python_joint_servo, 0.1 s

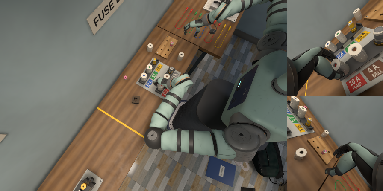R joints 43 95 -43 133 76 -63 73, 426 -299 151, 0 0 -100, 99 16 0, 47, tips 12 10 105, 18 69 106, 3 69 106. L joints 66 42 -72 125 71 -118 136, 423 69 74, 0 -1 -100, -100 -7 0, 38, tips 12 -14 104, 18 -65 106, 3 -65 105. Torso joints 251. Base. Camera 370 397 860, 14 -27 -95, -86 -51 2
right.servo_j([0.755, 1.665, -0.755, 2.330, 1.329, -1.103, 1.275])
right.gripper.move(0.047)
right.move_thumb(0.012, 0.010, 0.105)
right.move_index(0.018, 0.069, 0.106)
right.move_middle(0.003, 0.069, 0.106)
left.servo_j([1.153, 0.734, -1.248, 2.189, 1.243, -2.062, 2.367])
left.gripper.move(0.038)
left.move_thumb(0.012, -0.014, 0.104)
left.move_index(0.018, -0.065, 0.106)
left.move_middle(0.003, -0.065, 0.105)
torso.move(0.251)
base.move(0.000, 0.000, 0.000)

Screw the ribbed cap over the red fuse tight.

right.servo_j([0.755, 1.665, -0.754, 2.331, 1.329, -1.103, 1.277])
left.servo_j([1.178, 0.692, -1.263, 2.163, 1.348, -2.207, 2.564])
left.gripper.move(0.030)
left.move_thumb(0.012, -0.018, 0.104)
left.move_index(0.018, -0.058, 0.106)
left.move_middle(0.003, -0.060, 0.105)
